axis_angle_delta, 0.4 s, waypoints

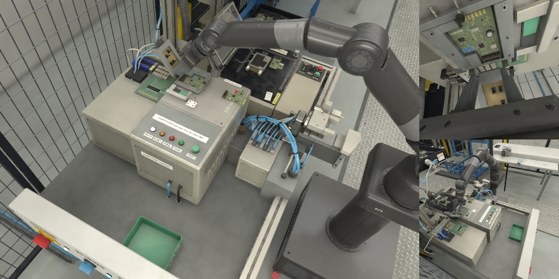R 66 -858 964, -3 -53 -85, 100 -5 -1, 42. Camera 803 -415 1721, -54 -23 -81, -47 88 6

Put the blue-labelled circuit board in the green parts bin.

position: 0.0 -0.4 -1.0; rotation: -0.99 0.14 0.05 0.4; gripper: 2.8
